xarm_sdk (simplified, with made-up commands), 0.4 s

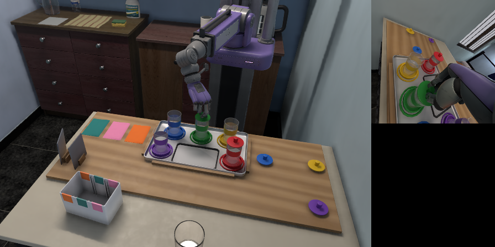R 601 -18 980, 0 0 -100, 67 74 0, 8, tips 16 36 122, 23 60 122, 6 58 123, -8 28 64, -17 31 56. Base. Camera 1564 181 1662, -77 -22 -60, -29 96 2
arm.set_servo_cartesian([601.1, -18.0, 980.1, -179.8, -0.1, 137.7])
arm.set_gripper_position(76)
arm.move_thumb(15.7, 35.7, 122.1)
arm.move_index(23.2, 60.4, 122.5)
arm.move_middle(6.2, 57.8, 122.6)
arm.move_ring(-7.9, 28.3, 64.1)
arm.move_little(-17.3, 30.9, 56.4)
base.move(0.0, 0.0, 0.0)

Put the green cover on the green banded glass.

arm.set_servo_cartesian([600.9, -18.1, 979.3, -179.8, -0.1, 137.6])
arm.set_gripper_position(99)
arm.move_thumb(15.7, 34.3, 122.1)
arm.move_index(23.2, 61.4, 122.5)
arm.move_middle(6.2, 58.7, 122.6)
arm.move_ring(-7.8, 28.2, 63.3)
arm.move_little(-16.6, 30.8, 57.8)
base.move(-0.1, -0.1, 0.0)
